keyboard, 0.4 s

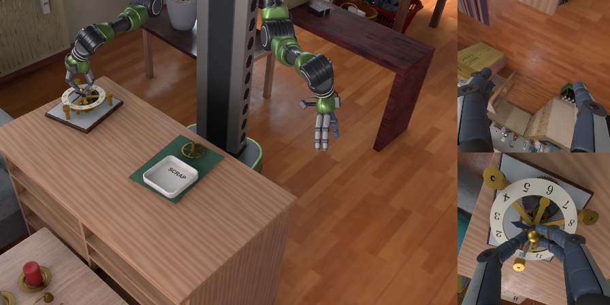R -515 1172 1645, 1 100 1, 100 -1 -4, 11, tips 0 -16 145, 12 11 146, -12 12 146. L 354 1016 1206, 15 88 -45, 48 33 81, 126, tips 0 75 145, 12 -74 147, -12 -74 147. Base. Camera 2073, 3 67 74, 100 -4 0

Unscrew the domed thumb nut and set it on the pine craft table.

R> r1 s1 q35 x11 thumb 0 -9 4 index 0 6 2 middle 0 6 2
